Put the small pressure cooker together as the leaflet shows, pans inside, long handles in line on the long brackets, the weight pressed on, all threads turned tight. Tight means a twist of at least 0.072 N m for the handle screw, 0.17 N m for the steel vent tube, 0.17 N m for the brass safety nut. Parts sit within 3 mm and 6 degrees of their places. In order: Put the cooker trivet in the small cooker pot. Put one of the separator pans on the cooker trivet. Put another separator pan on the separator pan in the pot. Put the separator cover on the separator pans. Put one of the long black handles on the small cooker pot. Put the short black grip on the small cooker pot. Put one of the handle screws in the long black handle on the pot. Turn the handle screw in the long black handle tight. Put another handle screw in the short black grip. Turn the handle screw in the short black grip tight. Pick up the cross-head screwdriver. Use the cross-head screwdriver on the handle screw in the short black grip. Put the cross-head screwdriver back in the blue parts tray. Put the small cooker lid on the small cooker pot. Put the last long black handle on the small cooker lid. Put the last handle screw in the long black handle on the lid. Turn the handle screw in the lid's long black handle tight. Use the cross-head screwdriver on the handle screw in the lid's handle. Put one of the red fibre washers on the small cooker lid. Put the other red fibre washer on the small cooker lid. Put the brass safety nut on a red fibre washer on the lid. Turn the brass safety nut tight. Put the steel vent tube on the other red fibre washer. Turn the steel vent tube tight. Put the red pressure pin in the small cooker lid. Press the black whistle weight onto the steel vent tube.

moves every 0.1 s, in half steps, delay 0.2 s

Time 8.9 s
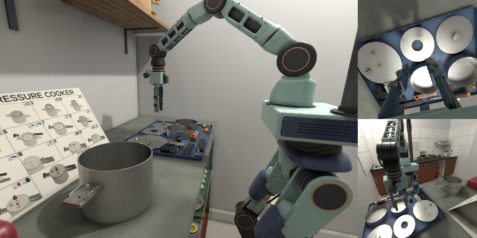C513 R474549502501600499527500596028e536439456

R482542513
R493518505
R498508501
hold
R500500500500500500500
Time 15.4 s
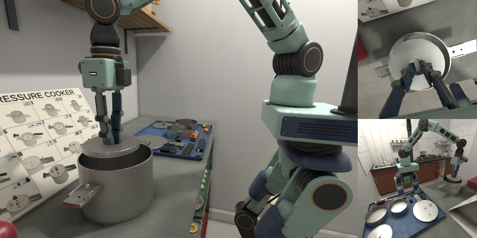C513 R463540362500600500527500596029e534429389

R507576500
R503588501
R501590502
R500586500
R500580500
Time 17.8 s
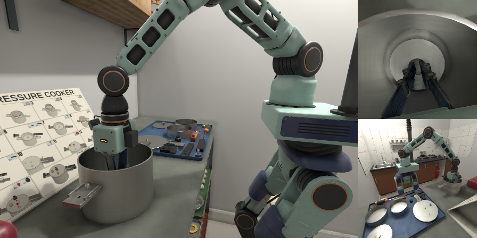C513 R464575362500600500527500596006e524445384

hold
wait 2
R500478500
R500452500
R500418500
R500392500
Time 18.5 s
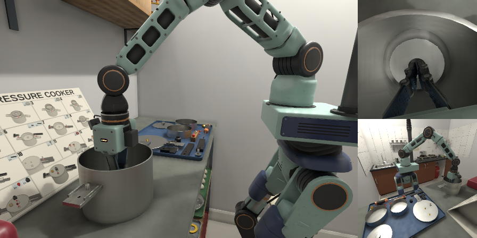C513 R464572362500600500527500596005e525442385

R500378500
R503384508500500500511
R515420546
R527458588
R534486615
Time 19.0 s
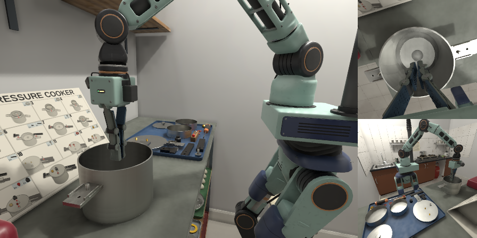C513 R465543364499600500527501596008e537426391

R534498620
R536506619
R536512619
R537518620
R535520617
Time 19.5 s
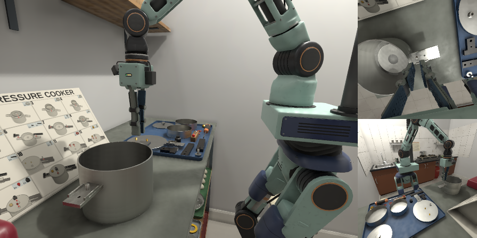C513 R476541398499600499527501596016e544416406

R536522619
R536522619
R537522616
R538522617
R536522619
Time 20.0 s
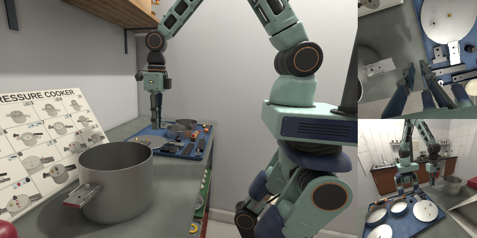C513 R486547430499600499527501596016e546415420

R536522619
R536522619
R537522616
R536520611
R532520602
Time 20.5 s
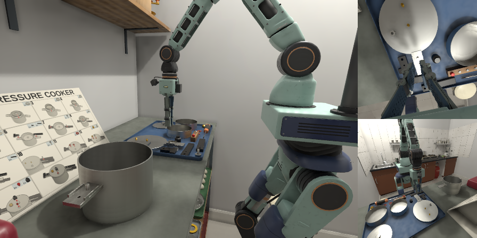C513 R496553462500600499527501596016e547418436

R521522568
R511522536
R504514512
hold
hold
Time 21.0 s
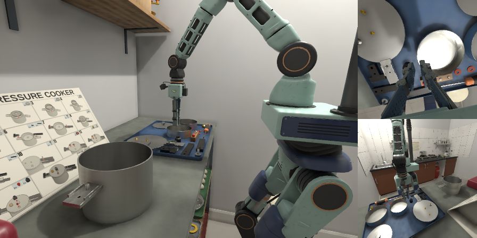C513 R502558479500600499527501596016e547422446

R499500498
hold
hold
R499508498
R499516498
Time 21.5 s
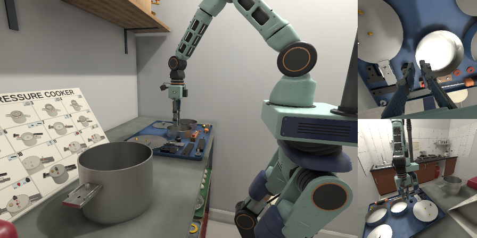C513 R502559479500600500527500596016e547422446

R499528498
R499536498
R499532498
R499522498
R500512500
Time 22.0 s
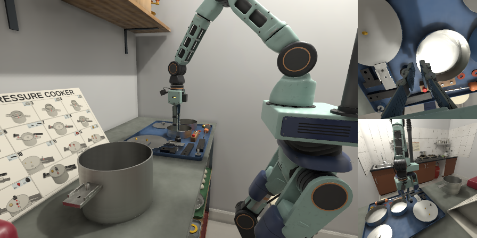C513 R501566478500600500527500596016e544426448

R500506500
hold
hold
R500500500500500500484
hold
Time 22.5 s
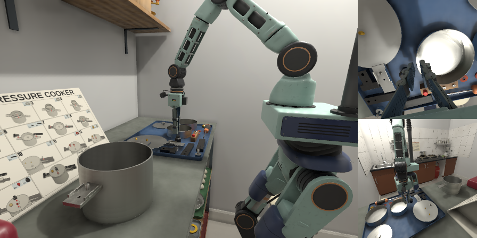C513 R501568478500600500527500596016e543427449

hold
hold
hold
hold
R500488500
R499472496
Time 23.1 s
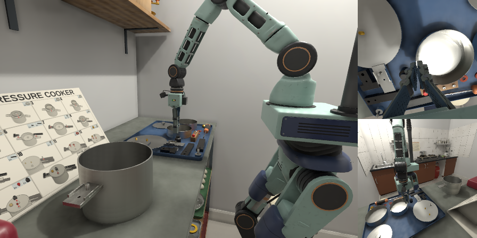C513 R501568478500600500527500596004e543427449

R494448477
R485434454502500499500
R476440427
R471458408
R468468398
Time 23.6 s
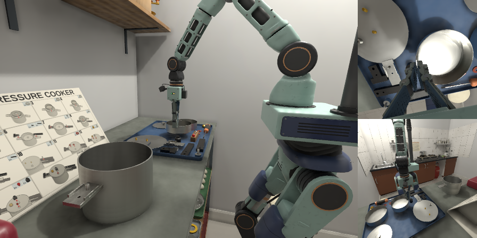C513 R499556471499600500528500596004e547419439

R469470395
R468470398
R468470398
R469470400
R470472397
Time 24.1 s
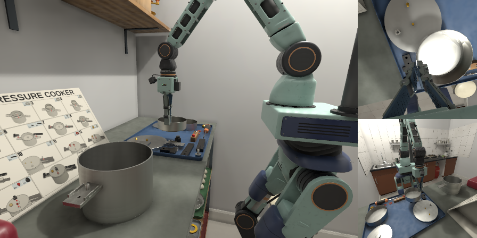C513 R490547441500600500528499596004e548414424

R467472396
R467470396
R468472398
R469474400
R468476398
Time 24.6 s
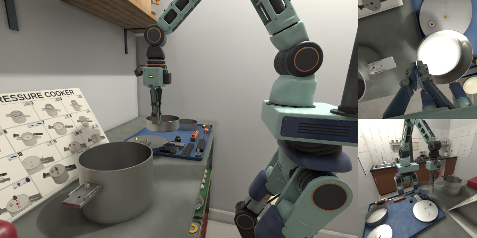C513 R482539415500600501527499596004e548413412

R469478395
R469480395
R469482395
R467486396
R468490398
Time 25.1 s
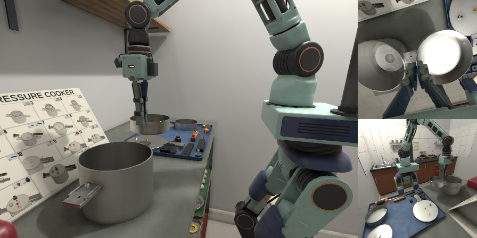C513 R473533387500600500528499596004e544417400

R469492395
R470494397
R469494400
R471494408
R481504438
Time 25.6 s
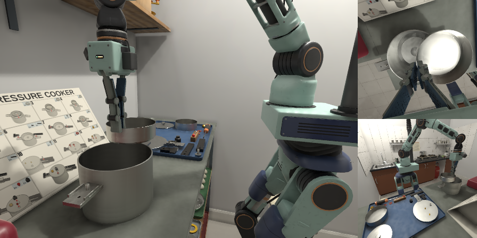C513 R464531359501600501528499596004e536427387

R490512465
R496510488
R499504498
hold
hold
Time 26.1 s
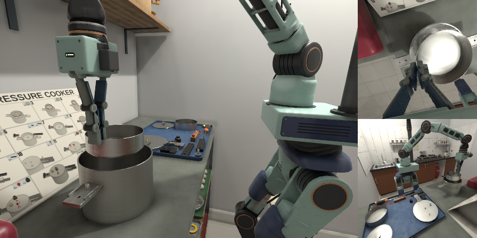C513 R460532346500600500527500596004e534433382

hold
R501510502498500501500
R501522504
R502542506497500499500
R503560505496500501500
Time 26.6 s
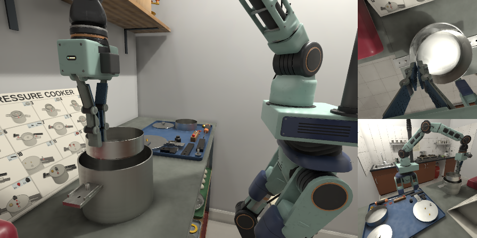C513 R460535347499600499527501596004e533433383

R501572504
R501572504498500501500
R499568503498500501500
R500562500
R500546500
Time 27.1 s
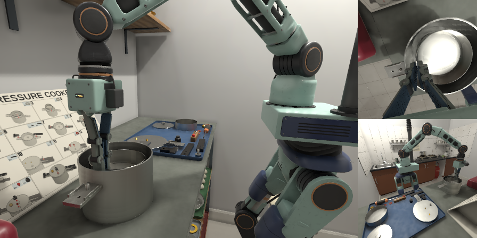C513 R460553348499600496527504596004e529439383

R500532500
R501516502
R500506500
hold
hold
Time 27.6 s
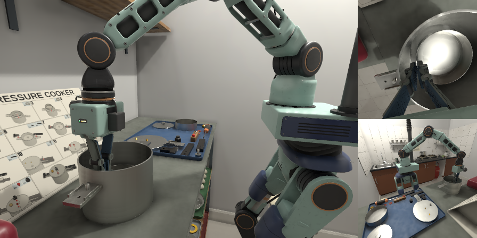C513 R460561348499600496527504596004e526443382

hold
R500502500
R502506499
R502508499496500501500
R500508500494500502500
R500508500491500501500
R501510497491500501500
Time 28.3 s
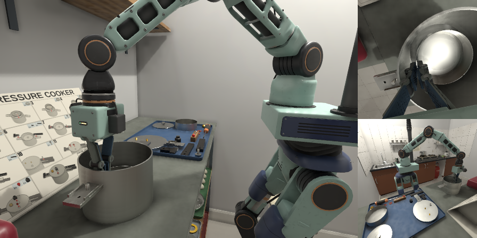C513 R460563348498600494527507596004e526443383

R499508498
R499504498496500501500
hold
hold
R500502500500500500510
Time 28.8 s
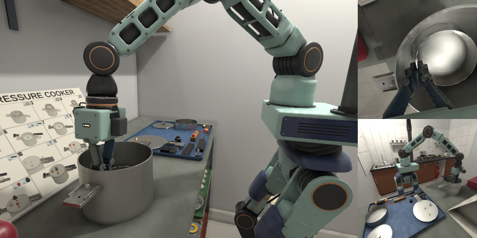C513 R460564347497599489527511596004e525443385

R500502500500500500503
hold
hold
hold
hold
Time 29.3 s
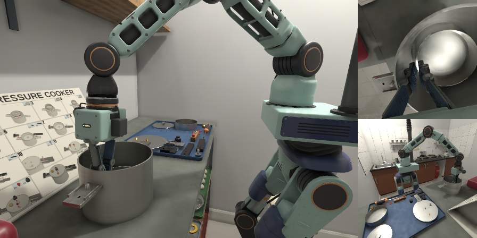C513 R460565347497599489527511596008e525443385

R500494500
R501484502
R501464504
R502444506
R503418508
R504402517500500500508
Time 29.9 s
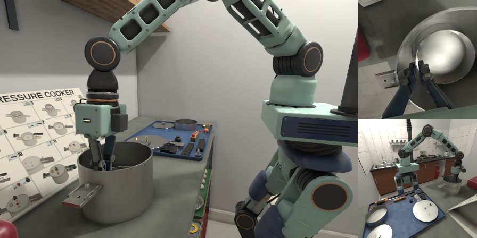C513 R460559348497599489527511596008e528438386

R514418549
R525452582502500499500
R531480608
R534494615503500498500
R536500619
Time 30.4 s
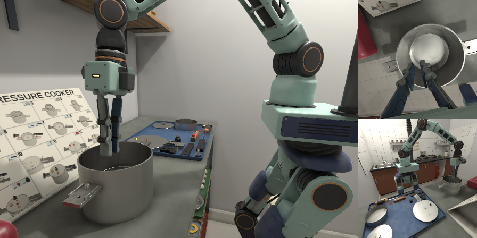C513 R465540365496599489527511596016e537423397

R537500616503500498500
R536504619503500498500
R536508619503500498500
R535512617503500498500
R535514617
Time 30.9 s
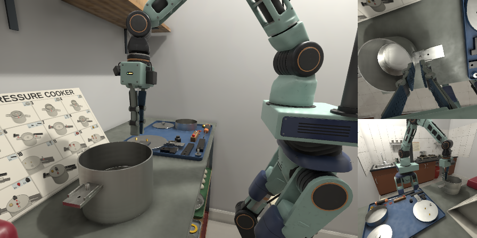C513 R475540393497600491527509596016e544416411

R535514617503500498500
R536516619504500499500
R535516614504500499500
R535514614
R537514616503500498500
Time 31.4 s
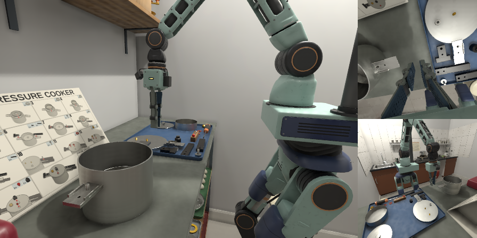C513 R486545429498600494527506596016e548414423

R537516616
R535516614504500499500
R537516616
R535516617504500499500
R535516617
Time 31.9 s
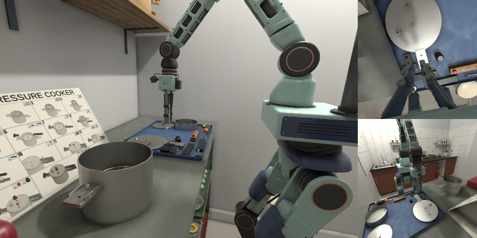C513 R495549457499600496527504596016e550416437

R535516614
R535514614504500499500
R535514614
R537516616
R535516614504500499500
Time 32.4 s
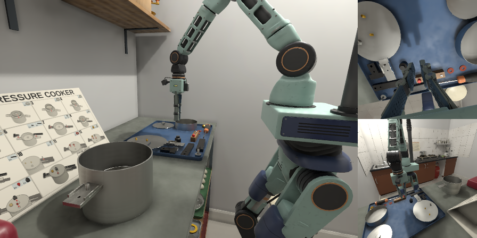C513 R505553489499600498527502596016e552422452

R532516602
R521516568
R511518536
R504514512
R501508502
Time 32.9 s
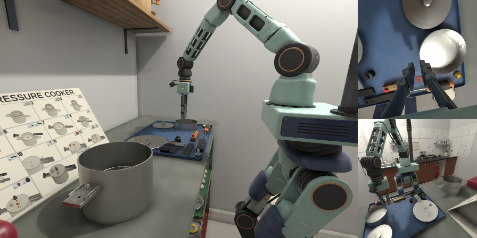C513 R513557514500600499527501596016e554430464

hold
hold
hold
R499506498
R497514499
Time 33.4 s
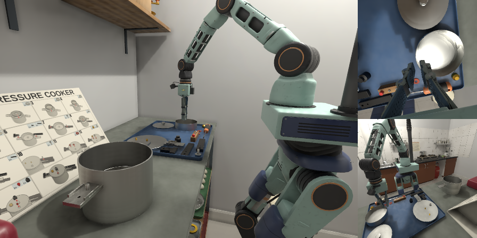C513 R513559515500600500527500596016e553430465

R497528499
R497534499
R499530498
R500522500
R500512500
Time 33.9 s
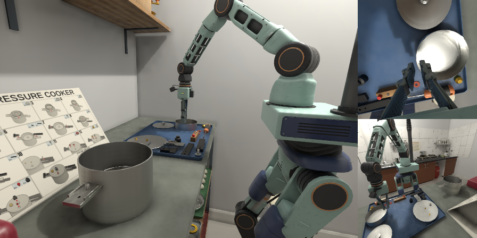C513 R512565514500600500527500596016e551434467

R500506500
hold
hold
R500500500500500500484
hold
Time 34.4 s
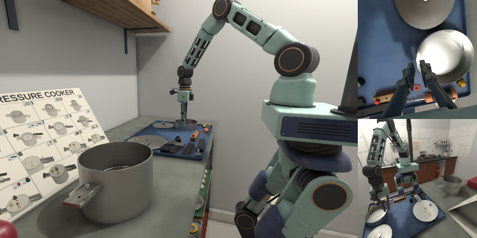C513 R512567514500600500527500596016e551435467

hold
hold
hold
hold
hold
